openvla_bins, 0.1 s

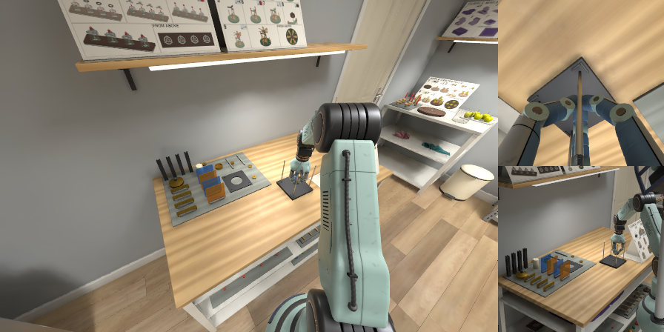R 241 78 849, 0 76 65, -77 -41 48, 0, tips 0 -8 147, 6 3 147, -7 3 148. Base. Head -30 40. Camera 715, 0 -77 -64

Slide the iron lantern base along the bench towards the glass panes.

123 133 122 128 131 131 20 128 136 122 117 122 118 138 122 118 128 128 128 128 128
